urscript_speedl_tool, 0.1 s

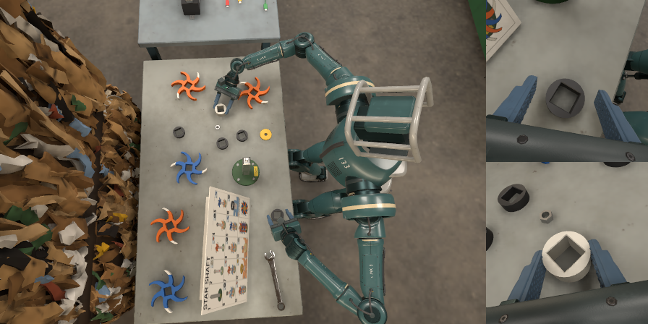R -91 1307 608, -37 60 -71, -89 0 46, 52. L 160 1285 112, -20 74 64, 95 -1 30, 72. Base. Camera 1332, 1 97 26, 100 -1 0

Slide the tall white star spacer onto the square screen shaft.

speedl(in_tool([0.137, -0.038, -0.061, 0.00, 0.00, 0.00]), a=5) # right
rq_move(157) # right
speedl(in_tool([0.000, 0.000, 0.000, 0.00, 0.00, 0.00]), a=5) # left
rq_move(88) # left
set_base([0.000, 0.000, 0.00])
